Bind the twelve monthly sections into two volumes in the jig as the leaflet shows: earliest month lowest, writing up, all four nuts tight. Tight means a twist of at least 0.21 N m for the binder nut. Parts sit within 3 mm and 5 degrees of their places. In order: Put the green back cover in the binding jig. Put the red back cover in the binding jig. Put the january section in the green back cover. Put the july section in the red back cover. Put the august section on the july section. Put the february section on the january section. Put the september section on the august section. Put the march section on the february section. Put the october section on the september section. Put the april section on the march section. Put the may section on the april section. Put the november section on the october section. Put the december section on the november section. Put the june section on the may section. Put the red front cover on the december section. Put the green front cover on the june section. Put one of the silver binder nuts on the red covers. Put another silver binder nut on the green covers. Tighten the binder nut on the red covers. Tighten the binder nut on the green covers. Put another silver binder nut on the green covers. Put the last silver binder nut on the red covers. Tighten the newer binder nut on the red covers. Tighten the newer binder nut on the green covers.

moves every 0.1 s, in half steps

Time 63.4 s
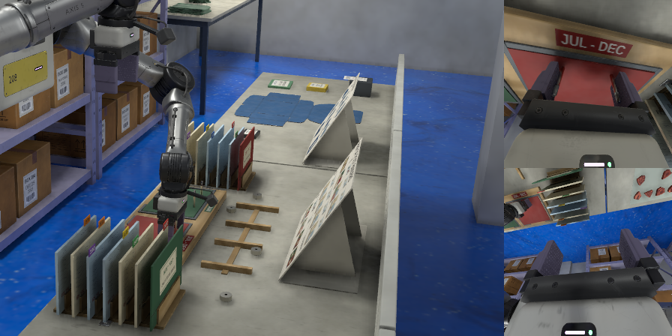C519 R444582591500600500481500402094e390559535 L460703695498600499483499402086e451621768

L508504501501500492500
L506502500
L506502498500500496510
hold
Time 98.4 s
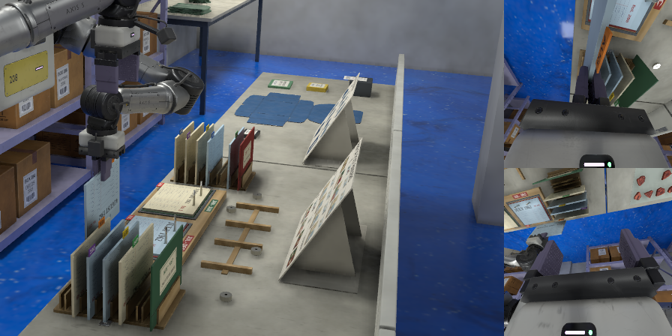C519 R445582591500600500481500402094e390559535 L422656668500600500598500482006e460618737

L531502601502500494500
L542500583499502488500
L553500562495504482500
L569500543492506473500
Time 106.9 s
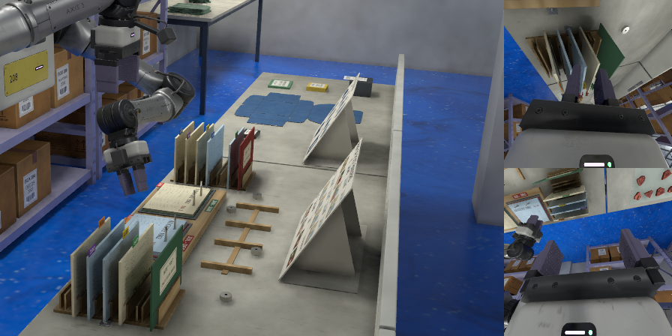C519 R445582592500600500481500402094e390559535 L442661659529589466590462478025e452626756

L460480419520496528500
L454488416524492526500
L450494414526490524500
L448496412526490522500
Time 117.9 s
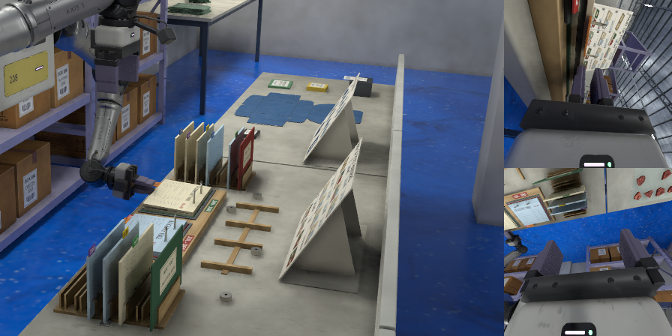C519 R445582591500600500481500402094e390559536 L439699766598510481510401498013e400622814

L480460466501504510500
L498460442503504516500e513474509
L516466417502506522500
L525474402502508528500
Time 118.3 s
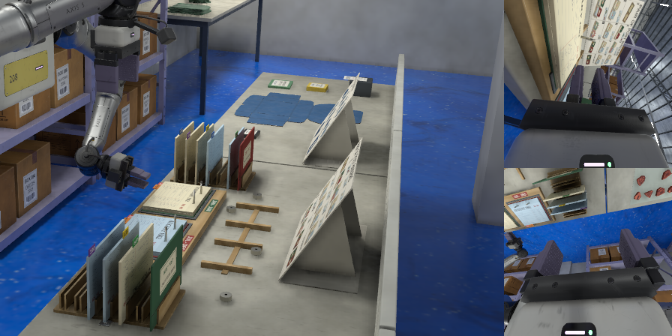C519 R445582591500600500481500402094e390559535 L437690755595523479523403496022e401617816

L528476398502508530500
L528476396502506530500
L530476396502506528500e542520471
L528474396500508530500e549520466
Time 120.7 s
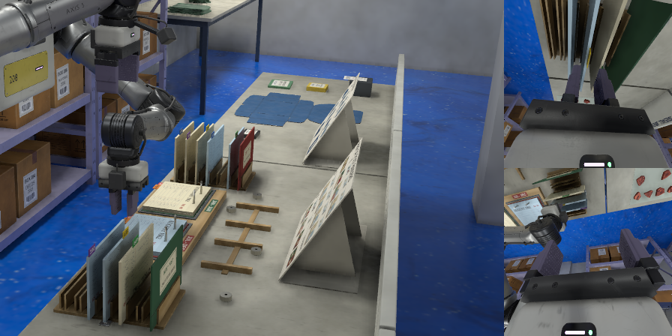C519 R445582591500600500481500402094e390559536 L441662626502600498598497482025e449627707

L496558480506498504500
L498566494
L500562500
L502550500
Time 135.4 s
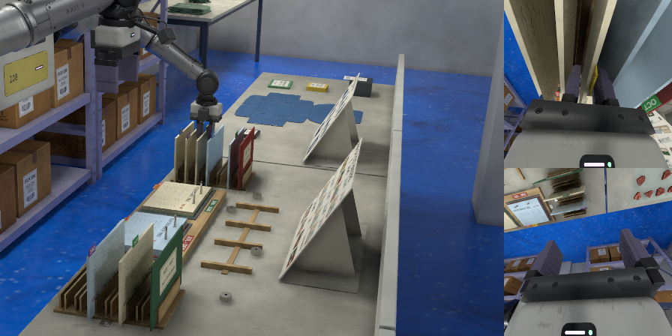C519 R445582591500600500481500402094e390559535 L472680836500600500598500482025e405587824

hold
hold
hold
hold
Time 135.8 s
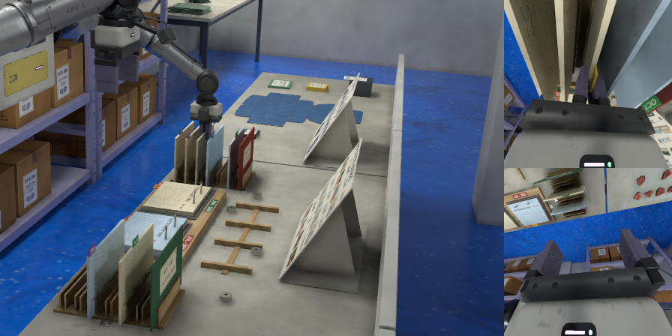C519 R445582591500600500481500402094e390559535 L471680836500600500598500482006e405587824

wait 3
L500490500
L500478500
L500458496
L499440488
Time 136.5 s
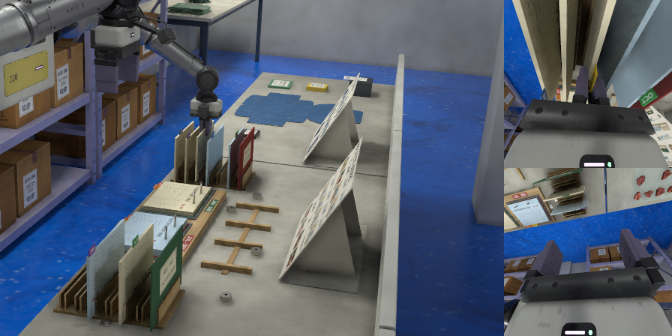C519 R445582591500600500481500402094e390559535 L471675835500600500598500482006e403585825

L496428472
L491426455
L487434435
L484448419
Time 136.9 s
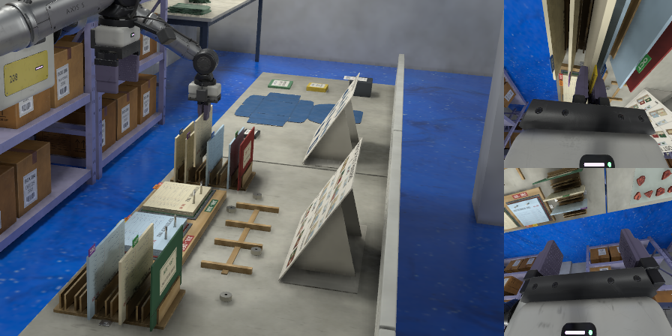C519 R445582592500600500481500402094e390559535 L470660826500600500598500483006e398575827

L483468404500500500500
L482482398
L480490394
L480494396
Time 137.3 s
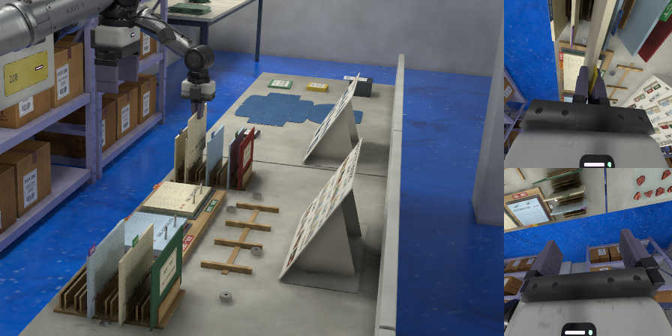C519 R445582591500600500481500402094e390559535 L466655805500600501598500483006e396573827

L480496394500500500500
L480498394
L483498402500500496500
L488498415499500490500
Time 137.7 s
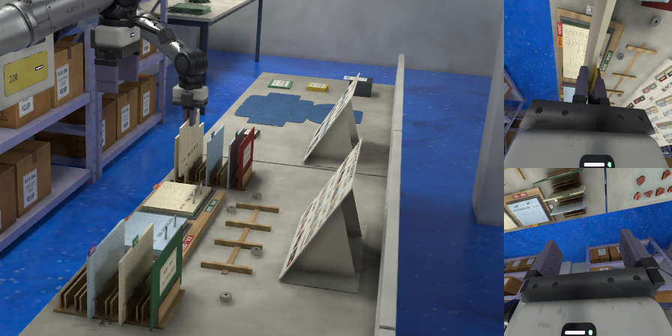C519 R445582591500600500481500402094e390559535 L462655783502600502598499483006e400577826

L495500431500500480500
L502504446500498472500
L505506456498498468500
L509508463499498466500
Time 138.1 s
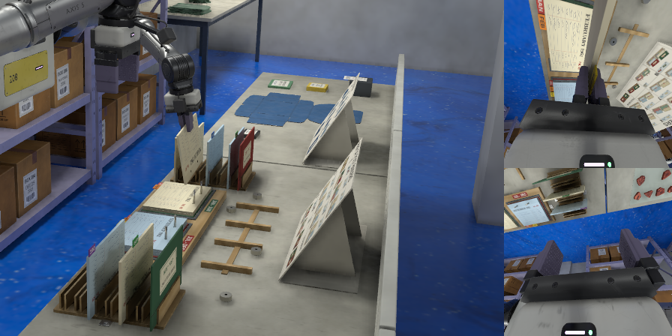C519 R445582591500600500481500402094e390559535 L463655770521598502597480484006e402580826

L511512465499498464500
L511514465499498462500
L511516465499498464500
L513516465499498464500e517530491
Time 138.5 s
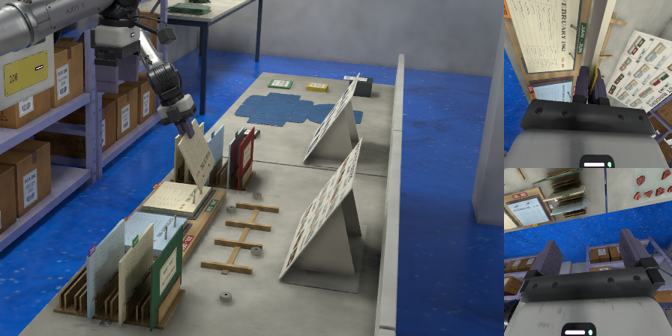C519 R445582591500600500481500402094e390559535 L465658763546589502588455485006e403585825

L515520465497498464500e521534488
L519520463497496464500
L519524463499496464500
L519526463499496464500
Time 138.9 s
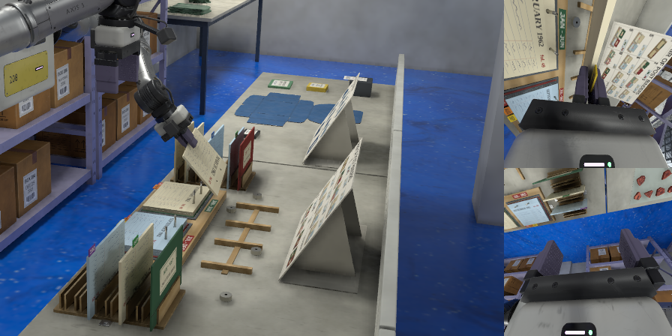C519 R445582592500600500481500402094e390559536 L469663755568573503573433488006e408594822

L519528463497496464500
L517528467497496464500
L506528478497498464500
L488528493494500467500
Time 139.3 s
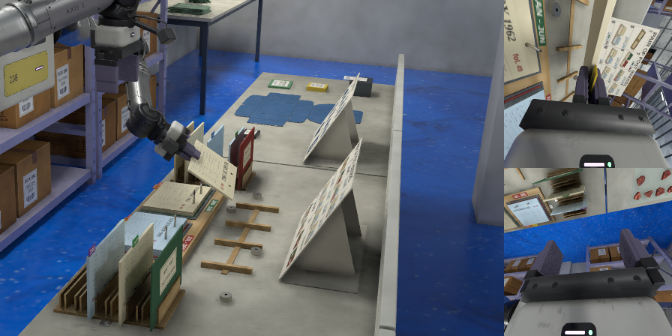C519 R445582591500600500481500402094e390559536 L472669748585553503553415492006e410608817

L465528515492506471500
L447528532492510473500
L435528543492512475500
L430528549492512477500
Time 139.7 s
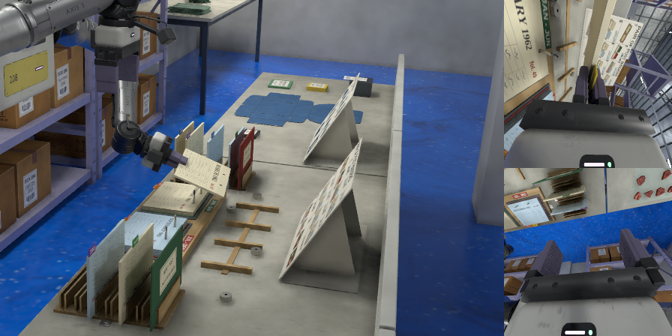C519 R445582591500600500481500402094e390559536 L462676754594535495534406494006e403609819

L430528549494512477500
L434530547494512477500
L447532536494512479500
L462532527495508482500
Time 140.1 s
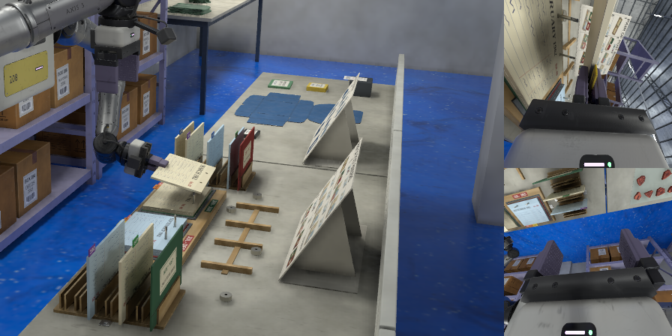C519 R445582592500600500481500402094e390559535 L448682763597519485519402497006e397609821

L479530514497504486500
L492526505497502490500e503526486
L500518502498500494500
L502510500500500496500
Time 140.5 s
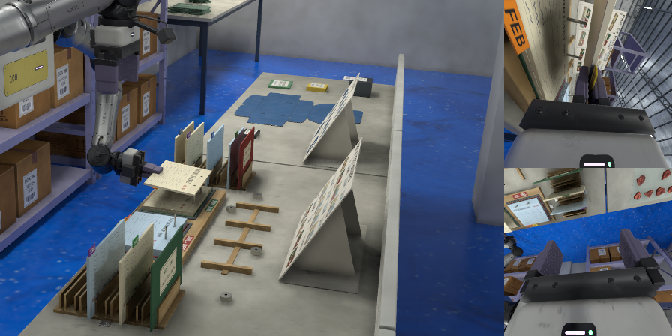C519 R445582591500600500481500402094e390559535 L445688765598511483511401499006e397614818

hold
hold
hold
hold
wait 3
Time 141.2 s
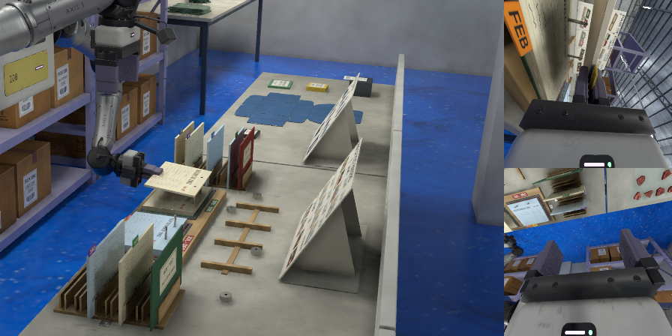C519 R445582591500600500481500402094e390559535 L445688765598510483510401498006e397615818

L500502502500502498500
L500504504
L500510504
L500514502
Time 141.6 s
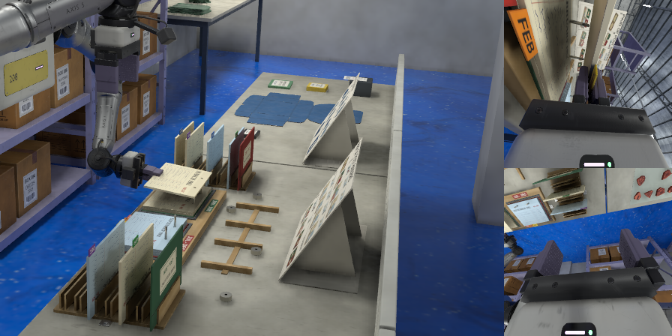C519 R445582591500600500481500402094e390559535 L445690766598510482510400498006e397616818

L500516500
L500514500
L500514500500502500500
L500516500
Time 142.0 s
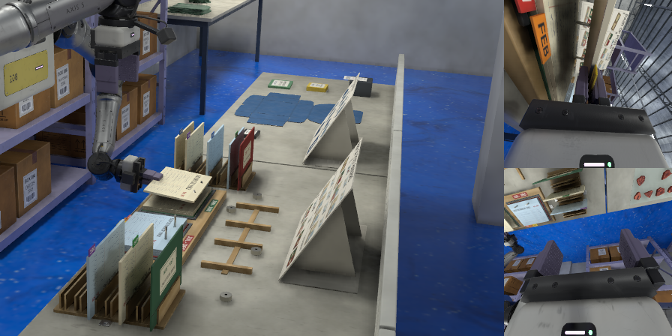C519 R445582591500600500481500402094e390559535 L445693766598510481510401498006e397618817

L500516500
L500514500
L500508500
hold
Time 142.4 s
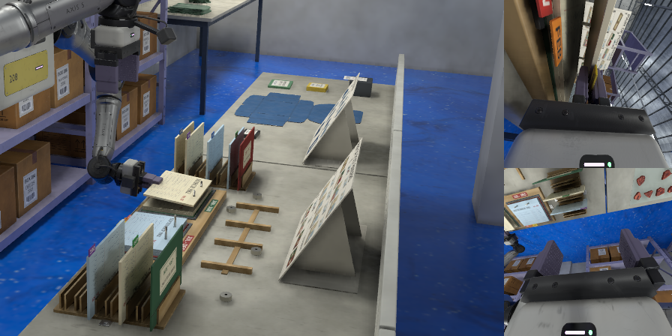C519 R445582591500600500481500402094e390559535 L445696766598510481510401498006e397620815

hold
L500508500
L500514500
L500518500
L500516500500500500510
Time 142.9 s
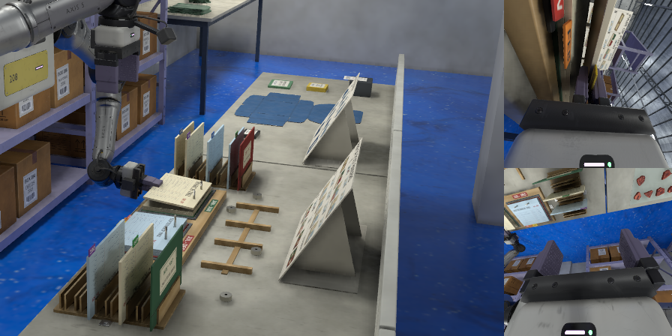C519 R445582591500600500481500402094e390559535 L445698766598510481510401498006e396622814

L500510500500500500507
hold
hold
hold
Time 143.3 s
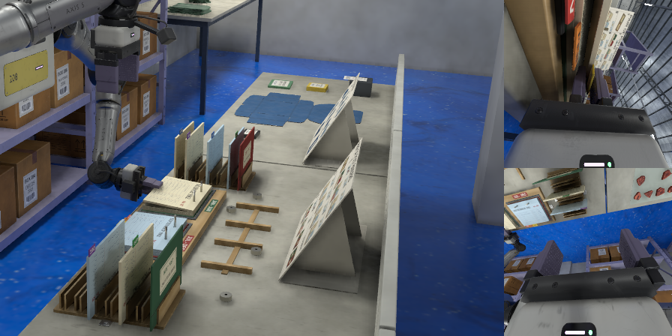C519 R445582591500600500481500402094e390559535 L445699766598510481510400498013e396623814

hold
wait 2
L494500502
L486500503
L473496506
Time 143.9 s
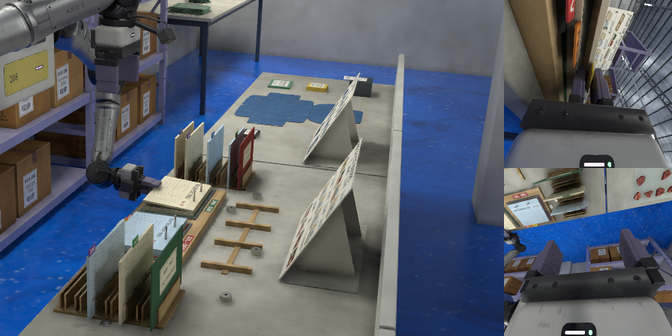C519 R445582591500600500481500402094e390559535 L443699766598510481510400498013e396623814

L463490507
L465476507500496502500
L475462508502494504512
L504452506503488510500
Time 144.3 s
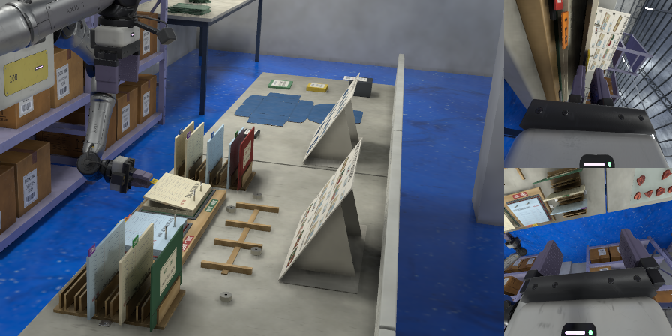C519 R445582591500600500481500402094e390559535 L437695767598512483512401498013e394619817

L532448504505482514500
L560448501509478519500
L576452500510476523500
L584454500512474525500
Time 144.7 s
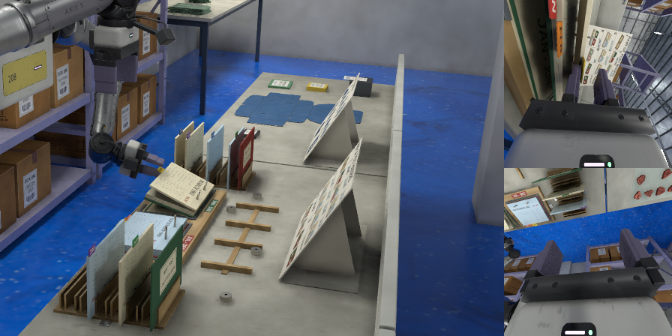C519 R444582591500600500481500402094e390559535 L446683768595530501530405495025e396609821

L602454504514474521500
L614456507515474519500
L514498499500500498500 B500500500
L500510498498502496500 B500500500
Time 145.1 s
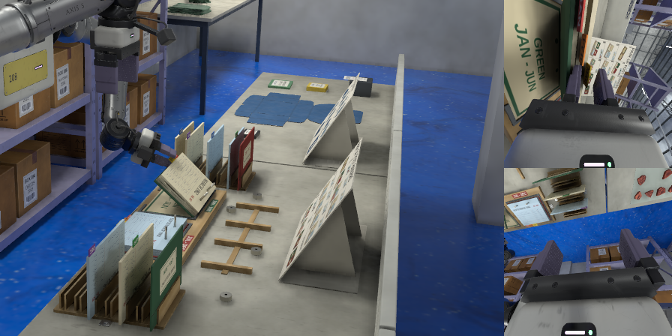C519 R444582592500600500481500402094e390559535 L453677769592539509540408493024e399603822

L489510491
hold
hold
hold
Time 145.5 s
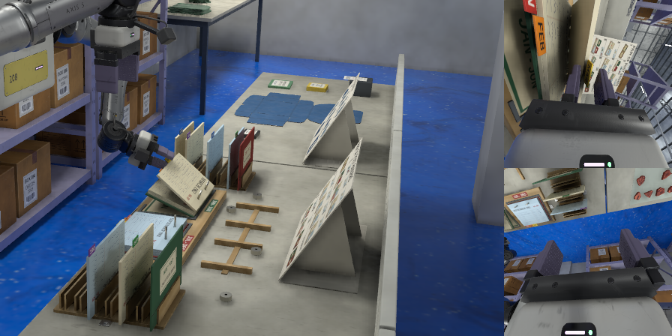C519 R445582591500600500481500402094e390559535 L451678767592538508539408494025e398604822

L502502500500502498500
L502504500498504498500
L502508502496506496500
L500512502494510494500
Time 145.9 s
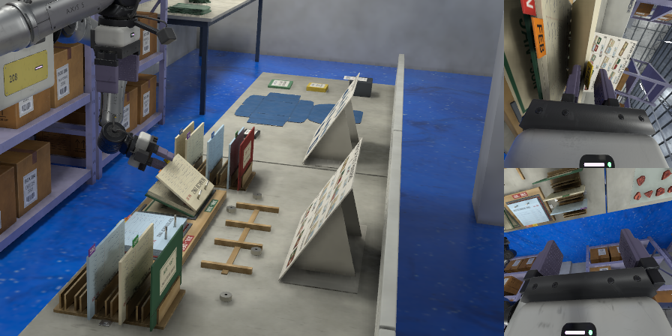C519 R445582592500600500481500402094e390559535 L451680767593537504537407494025e398604822

L498516500495512492500
L496518500493514489500
L492518499493514487500
L490518501493514485500
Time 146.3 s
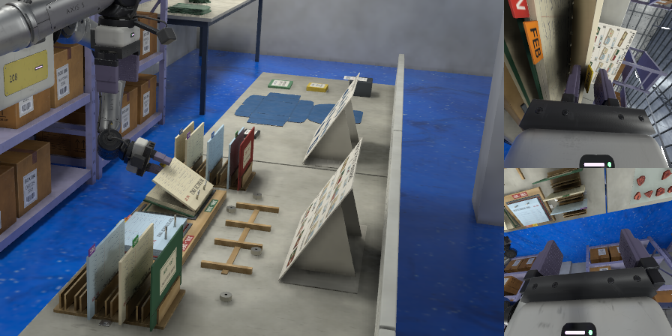C519 R445582592500600500481500402094e390559535 L450684768595529493528404495025e397606822

L488518499493512485500
L488520499493510485500
L488520501495508486500
L490518501497506486500
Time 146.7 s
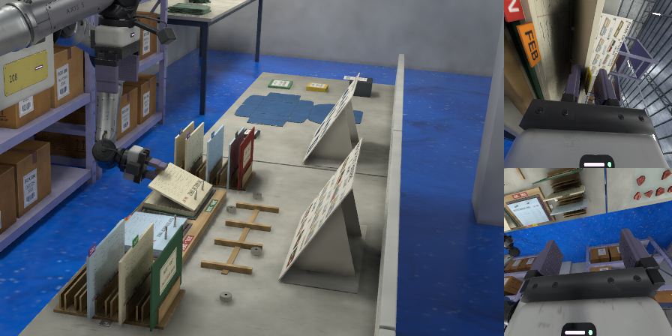C519 R445582591500600500481500402094e390559535 L447688768597518484518402497025e396611820

L492516501497502488500
L492514501497500492500
L494514500498500494500
L494516500498500494500
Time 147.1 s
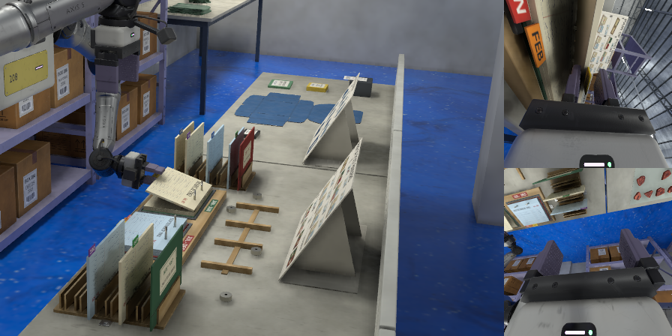C519 R445582592500600500481500402094e390559535 L445691768598512483511401498025e395616818

L494518500498500494500
L496520500
L498518500
L498514500
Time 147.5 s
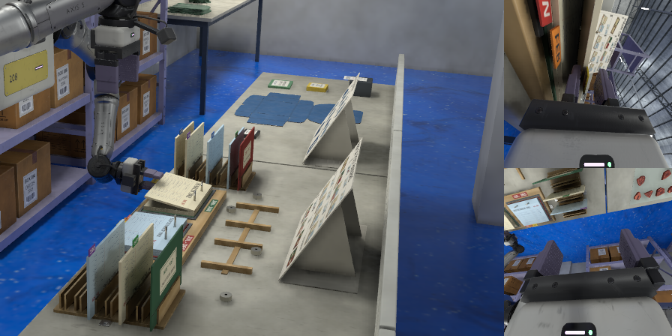C519 R445582592500600500481500402094e390559535 L445695768598509483509400499025e394620816

L500512500
L500508500
hold
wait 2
L494500500
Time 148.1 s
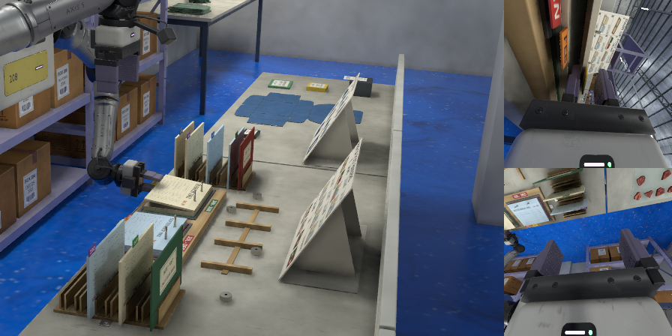C519 R445582592500600500481500402094e390559535 L444697768598509483509400499025e394621815

L488500501
L476500504
L463500507
L453494510
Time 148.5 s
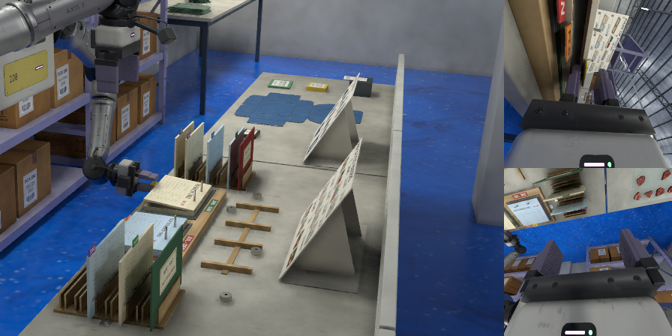C519 R445582592500600500481500402094e390559535 L440697768598509483509400499025e392621816

L449484510
L459464511
L475448508500498500500
L508440507502492504500
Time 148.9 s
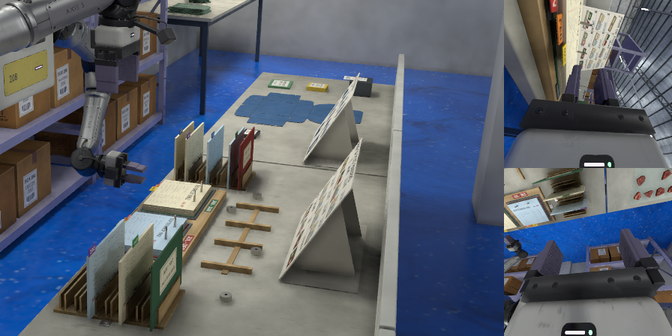C519 R445582592500600500481500402094e390559535 L431690770598510484510400499025e390615819

L538440505503488510500
L568450505507482515500
L588460507509478519500
L596468505508476521500e534468503
